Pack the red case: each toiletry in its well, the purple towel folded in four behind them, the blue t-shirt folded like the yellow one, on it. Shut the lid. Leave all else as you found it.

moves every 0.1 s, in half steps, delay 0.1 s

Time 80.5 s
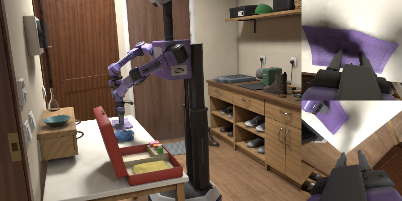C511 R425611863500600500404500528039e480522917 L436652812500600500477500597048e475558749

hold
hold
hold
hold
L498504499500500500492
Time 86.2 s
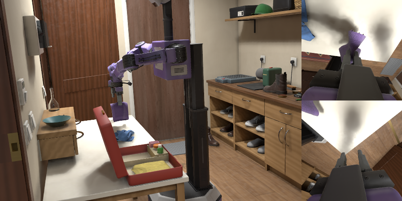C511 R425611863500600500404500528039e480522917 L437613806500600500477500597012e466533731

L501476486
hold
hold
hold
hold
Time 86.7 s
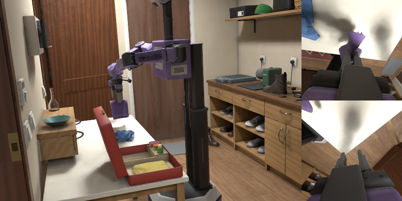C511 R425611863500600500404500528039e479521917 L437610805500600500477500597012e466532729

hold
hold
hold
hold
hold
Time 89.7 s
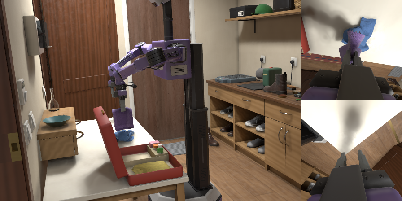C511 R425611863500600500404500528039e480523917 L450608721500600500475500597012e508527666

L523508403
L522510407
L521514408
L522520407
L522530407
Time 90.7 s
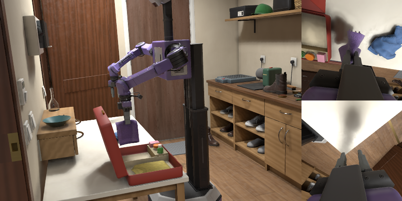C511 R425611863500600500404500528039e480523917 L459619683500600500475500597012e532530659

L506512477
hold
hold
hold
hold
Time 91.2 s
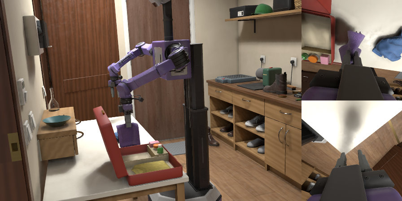C511 R425611863500600500404500528039e480523917 L460620680500600500475500597012e533530659

hold
hold
hold
hold
hold
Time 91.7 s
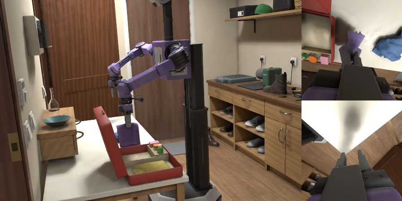C511 R425611863500600500404500528039e480523917 L460620680500600500475500597012e533530659

hold
hold
hold
L502504488
L506510474
L511518458
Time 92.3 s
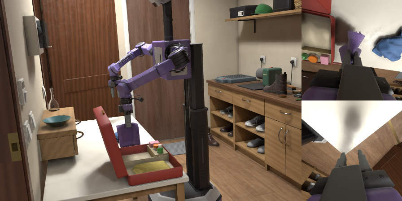C511 R425611863500600500404500528039e480523917 L460621679500600499475501597012e533530659

L513522446
L514524442502500501500
L514522445
L513522449504498501500
L512520450504500501500
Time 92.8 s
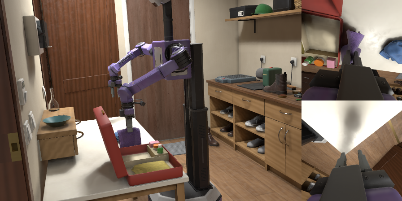C511 R425611863500600500404500528039e480523917 L463625668500600501475499597012e537531659

L512520450506500502500
L512520450506500502500
L515522447506500502500e509510502
Re500496500 L515526447506500502500
L516528443509500502500
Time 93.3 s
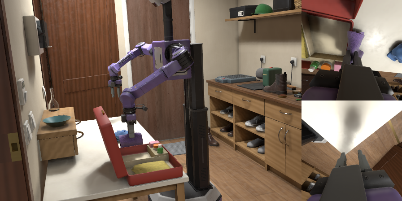C511 R425611863500600500404500528039e480523917 L465630657499600505475494597012e538532659

L514530442509500502500
L514528442509500502500
L513526446507500504500
L511520458
L508514471503500503500
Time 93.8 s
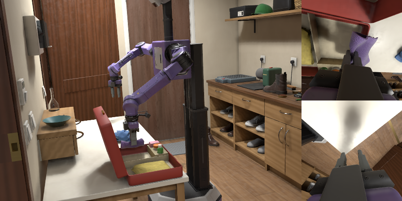C511 R425611863500600500404500528039e480523917 L468636645497599512475487596012e536534659

L506508484
hold
hold
hold
hold
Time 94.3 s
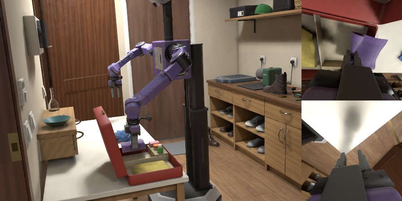C511 R425611863500600500404500528039e480523917 L469638643496599513475486596012e535535659

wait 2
L501502493501500498500
L502506488503500500500
L503510477504500501500
L504514470506500502500
L506516464506500502500
L509518461507500501500
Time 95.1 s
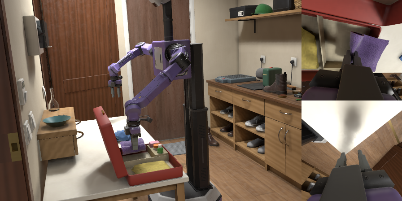C511 R425611863500600500404500528039e480523917 L470639639496599516475483595012e532536659

L508520462507500504500
L508522462507498504500
L508524465507498504500
L508524465506500502500
L508522471506500502500
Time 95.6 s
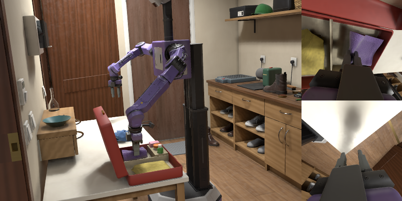C511 R425611863500600500404500528039e480523917 L471644631494597522475477594011e526541661

L506518477504500501500
L503512487
L501506493
hold
hold
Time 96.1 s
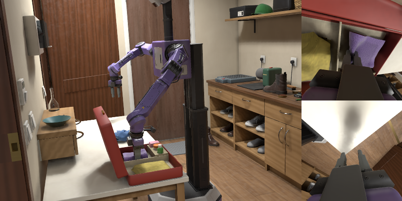C511 R425611863500600500404500528039e480523917 L472647627494597525475474593011e523545662

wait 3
L500498500500500500510
L500498500500500500503
L500498500500500500512
hold
L501498498
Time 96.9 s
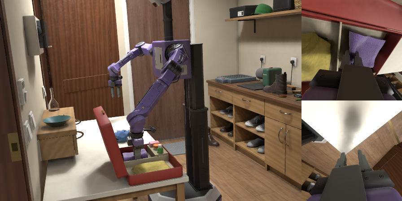C511 R425611863500600500404500528039e480523917 L472647627494597525475474593023e523545662

hold
L501496498500500500503
L500494500
L501488498
L501482498
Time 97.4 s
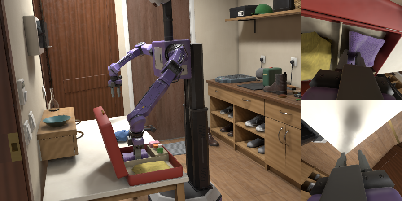C511 R425611863500600500404500528039e480523917 L472646627494597525475474593026e523544662

L500474497500500500505
L500468497498500499500
L502462494494500498500
L502454494487500497500
L502448494483500496504
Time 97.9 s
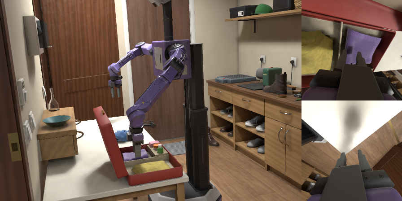C511 R425611863500600500404500528039e480523917 L473639625495597522475478594031e528539660

L501442498481500495500
L503442513481500495500
L502440535481500495500
L502440561483502496504
L501440587485502496500
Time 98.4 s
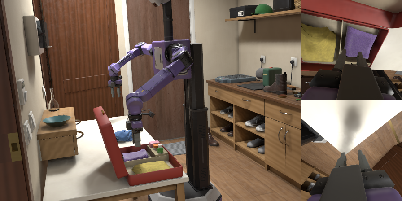C511 R425611863500600500404500528039e480523917 L473626630498600507475492596039e540532659

L499442602487502497500
L497448611490502497500
L493454613494504498500
L489462615497508497500
L483466618500514497500
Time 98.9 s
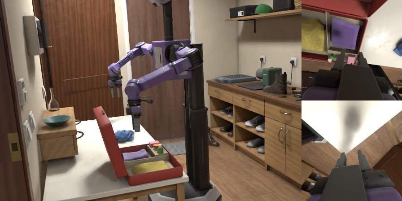C511 R425611863500600500404500528039e480522917 L472615653499600500477500597039e551531660

L478470627501522498500
L477472629501526498500
L478476624503530500500
L481480606503528500500
L485486581503522500500
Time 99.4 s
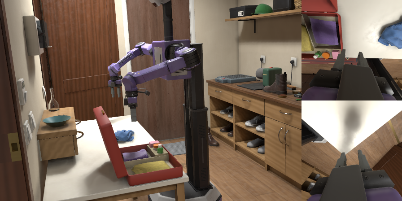C511 R425611863500600500404500528039e480523917 L468609679500600500495500600039e546530659

L490492554500514500500
L496496527500508500500
hold
hold
hold
R502502491499498502500 L497500503500502500500
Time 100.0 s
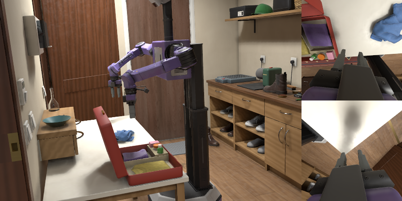C511 R425611863500600500404500528039e480523917 L467608686500600500502500600039e542529659

R502504478497496500500 L495502506500504500500
R503508458497492500500 L490504512500510500500
R504512439496490499500 L485506516500514500500
R507520415494486501500 L479508522500520500500
R510524400492482501500 L476508527500524500500
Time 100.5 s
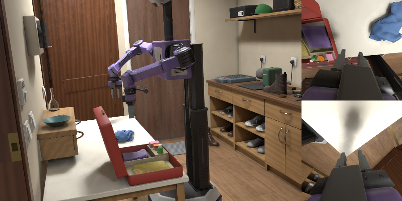C511 R425613856500600499403500523039e471516911 L465609688500600500508500600039e538529659

R511526385490480502500e421478433 L472508531500528500500
R513528376489478501500 L469508534500530500500
R514530369486478501500 L470510537500532500500
R517534366486476501500 L467510537500534500500
R519534366486478501500e431516405 L467512537502534501500
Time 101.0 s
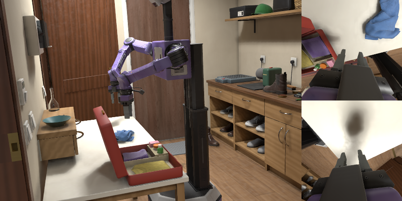C511 R428619831500600492400501508039e453512894 L459611695500600499529500596039e528527659

R520534369486478501500e440524407 L467512537502534501500
R522532376487480500500e450532415 L470512537500534500500
R521534383487482500500 L470510537500534500500
R521536386484484500500 L468510539500536500500
R524542383483484499500 L467514540500538500500
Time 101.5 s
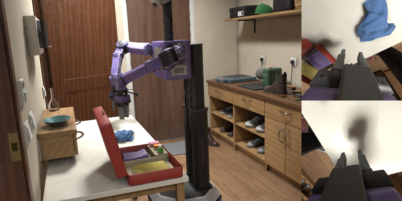C511 R432626804502599483400501493039e442518874 L452614703500600500552500585039e517528662

R525546378483482499500e475556417 L464516543500540500500
R526548379481482498500e479562418 L462518544500542500500
R524548385481484498500e488564426 L463516542502540501500
R522542397483486499500e495562434 L467514537502538501500
R516534420487490500500 L476512529502530501500e468512517
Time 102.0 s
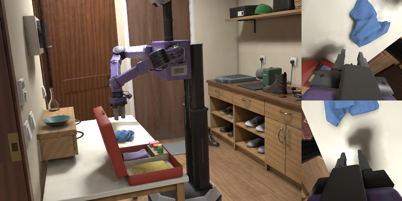C511 R437636779507596472402501480039e438531857 L444617712500600500575500566039e505529667

R513524443490492500500 L482506522500522500500e476512514
R505514468 Le491510505
R501506486 L495500506
hold
hold
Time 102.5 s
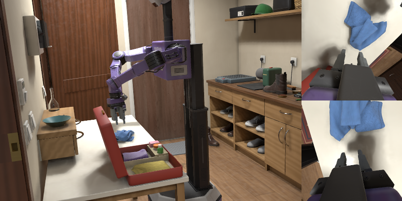C511 R439640769508594467403500476039e438536852 L441618715500600500583500556039e502531668

hold
R500500500500504500500
R503500497503508500500
R506502492506514499500
R510502490508522499500
R513502487510528500500
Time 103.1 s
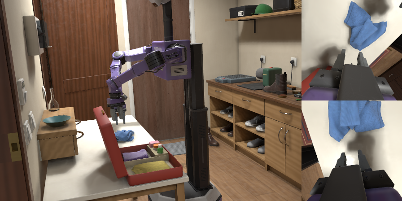C511 R440641768507595468402501481039e438535850 L441618716500600500583500556039e502531668

R515502484511534499500
R518504481514538499500
R519504477515542497500
R521506478517544498500
R522506477517544498500
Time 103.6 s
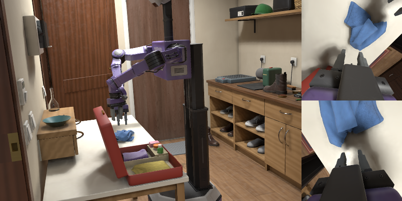C511 R443641764501597477400503508039e439532838 L441618716500600500583500556039e502531668

R521506478517544498500e514500442
R521506478517542498500e516502446
R522506479515540497500e518504447
R521506481514536499500e517504454
R517508483513530497500
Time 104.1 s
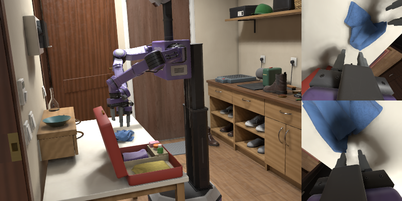C511 R448643760497599489408501539039e442532826 L441618716500600500583500556039e502530669

R515510484510524498500
R513512487508518496500
R512516489507514498500
R509522489505510497500
R508528491505508497500
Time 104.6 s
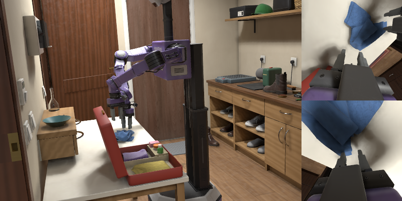C511 R451646757498600497415500553039e445535820 L441618715500600500583500556039e502530668

R506532492504506495500
R505532494504506498500
R507528495
R505520497501504498500
R501512498
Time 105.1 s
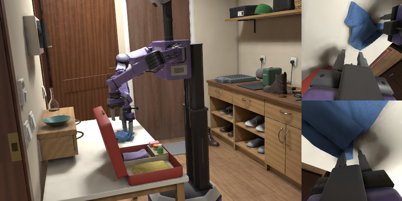C511 R452652755500600500418500557038e447541817 L441618715500600500583500556039e502530668

hold
R500504500
hold
hold
R500504500498500496500
R500506500495500491500
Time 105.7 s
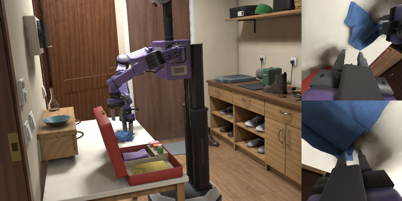C511 R452653755501600500418501558038e447541817 L441618716500600500583500556039e502530668

R500506500495500491500
hold
R500504500498500499500
hold
hold
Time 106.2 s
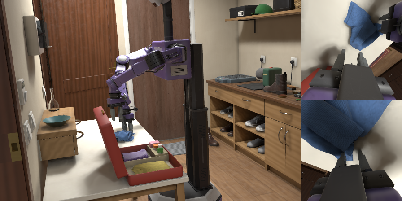C511 R452653755505600496418506558038e446543819 L441618716500600500583500556039e502530668

hold
R500504500500500500496
hold
R500504500500500500492
hold
R497504503502500501494
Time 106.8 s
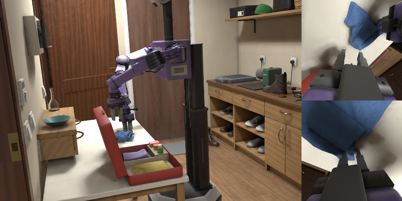C511 R453653754506600496418507558029e446543819 L441618715500600500583500556039e502530668

hold
R497504503502500501497
hold
R497504503502500501494
hold
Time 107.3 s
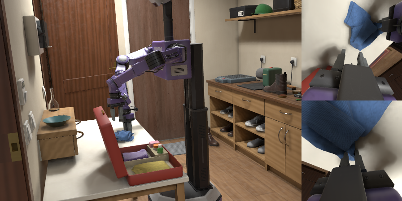C511 R453653754505600496419507558016e446542819 L441618715500600500583500556039e502530668

R497504503502500501494
hold
R497504503500500500497
hold
R499506502500500500503
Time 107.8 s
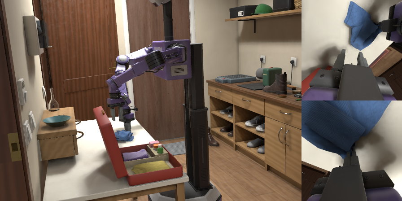C511 R452653754505600496419507558005e446542820 L441618715500600500583500556039e502530668

hold
R499504502502498501497
hold
hold
hold
hold
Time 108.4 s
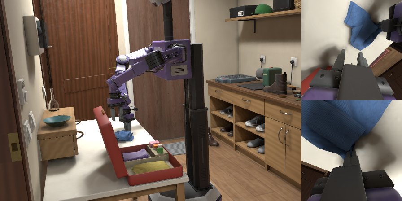C511 R452653754505600496418506557003e446542819 L441618716500600500583500556039e502530668

hold
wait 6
R498492506503496503500e496498507
R497478510503492505500e493484505
R494460516505486507500
R492446519505480507500
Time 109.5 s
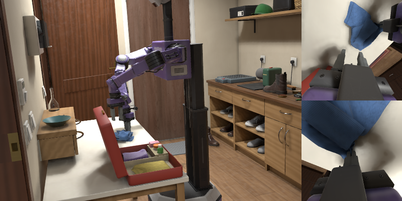C511 R452650756503600498416503554003e445540820 L441618715500600500583500556039e502530668

R492440522505476507500
R490440525502476504500
R486442533502472501500e481452539
R481440539502470501500e478458549
R478438546502466501500
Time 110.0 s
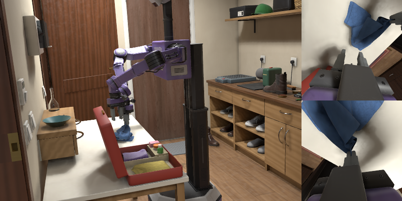C511 R449637762500600500407500537003e442529826 L441618715500600500583500556039e502530669

R474438551500462500500
R473438555501460498500
R470438556501460498500
R469440557500460500500e492464573
R469442557500462500500e495468576
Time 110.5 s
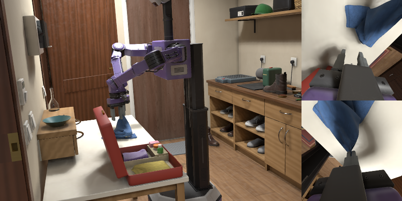C511 R443623773500600500400500509003e439519841 L441618715500600500583500556039e502530669

R471446554500464500500e499474571
R472450550501466498500e501476568
R476458545503470500500
R480464538503476500500
R484474529500482500500
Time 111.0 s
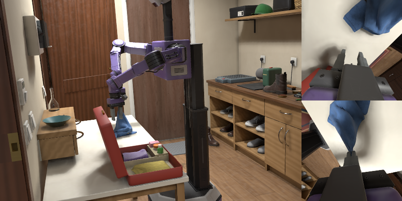C511 R438613784500600500401500485003e439514855 L441618716500600500583500556039e502530668

R489482520500488500500
hold
hold
hold
R500500500
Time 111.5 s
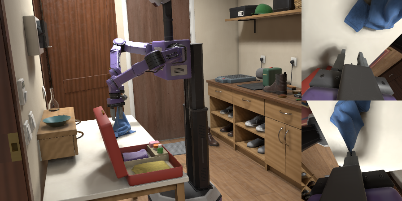C511 R436611786500600500402500480003e439512858 L441618716500600500583500556039e502530668

hold
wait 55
R501504506 L498500506500504500500
R503508513500502500500 L494502513500510500503
R507516524500506500500 L490502525500520500500
R509524533500512500500 L484504536500528500500
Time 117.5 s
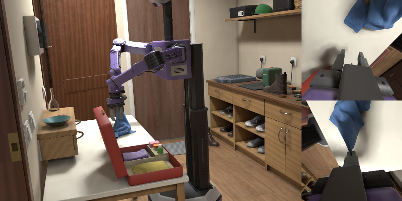C511 R437612788500600500402500481003e439513859 L440619717500600500586500552042e501531669

R509532543500516500500e502514530 L479504548500534500500
R512538549500518500500 L476506555500540500500
R512544554500518500500 L473506561500544500500
R514544555500518500500 L472506562502546501503
R514546553500520500500 L474506564502544501500e460518537
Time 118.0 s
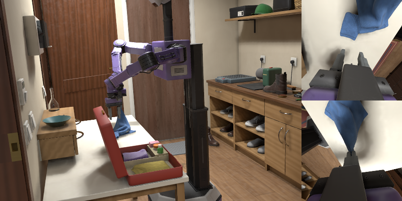C511 R439620798500600500400500494003e440516866 L435620729501600500597499524045e491532676

R513548550500520500500 L474508564500542503500
R515552548500520500500e503526528 L471510567499542502500
R515560548500520500500e503534525 L467512571500542500500
R515568551500522500500e503540525 L467516579500544500500
R515574551500524500500e502542520 L466516583500544500500
